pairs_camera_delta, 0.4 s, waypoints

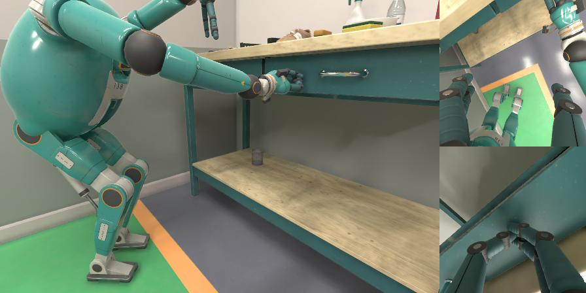R 272 -232 819, 80 -26 54, -53 -72 44, 0, tips 0 -1 142, 12 -2 144, -12 -2 144. L -24 -381 799, 14 87 47, 15 45 -88, 126, tips 0 76 146, 12 -74 146, -12 -74 147. Camera 599, -3 -95 -30

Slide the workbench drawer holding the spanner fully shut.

R: position x=+8 y=-2 z=+5 rotation rx=+0.0 ry=+0.2 rz=-0.1 thumb thumb_x=+0 thumb_y=+21 thumb_z=-14 index index_x=+0 index_y=-18 index_z=-11 middle middle_x=+0 middle_y=-17 middle_z=-10 | L: position x=+0 y=+0 z=+0 thumb thumb_x=+0 thumb_y=+0 thumb_z=-1 index index_x=+0 index_y=+0 index_z=+0 middle middle_x=+0 middle_y=+0 middle_z=+0
